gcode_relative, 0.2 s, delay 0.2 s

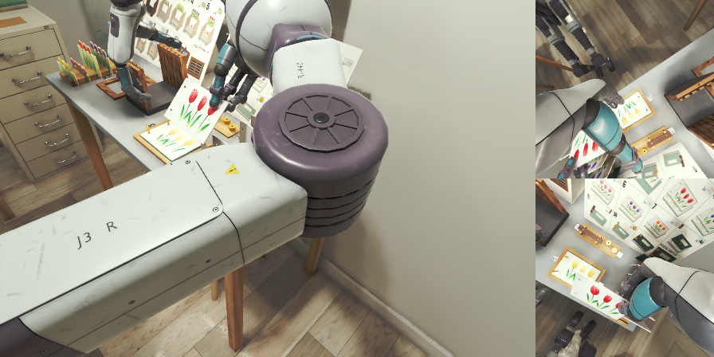R 701 105 193, -68 -8 -72, 72 10 -69, 0, tips 21 49 152, 34 67 154, 9 67 154. L 646 282 210, 64 8 -77, 76 10 64, 119, tips 22 14 152, 30 -128 154, 6 -130 154. Base. Camera 369 -446 578, 48 54 -69, 78 -62 6

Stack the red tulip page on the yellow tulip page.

T1 G91 G1 X-0.4 Y21.4 Z-4.0 A0.1 B0.9 C0.0 S0.3
T2 G91 G1 X0.0 Y0.0 Z0.0 A0.0 B0.0 C0.0 S118.7
